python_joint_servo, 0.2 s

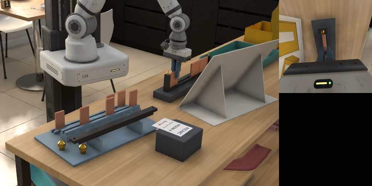R joints -33 26 119 -1 35 -72, 441 247 91, 1 -1 -100, -96 -28 0, 6. Torso joints 481. Base. Camera 1706 -864 732, -74 54 -40, 58 82 4
arm.servo_j([-0.582, 0.454, 2.071, -0.024, 0.616, -1.258])
arm.gripper.move(0.006)
torso.move(0.481)
base.move(0.000, 0.000, 0.000)

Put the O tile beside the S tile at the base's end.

arm.servo_j([-0.582, 0.455, 2.072, -0.026, 0.613, -1.255])
arm.gripper.move(0.023)
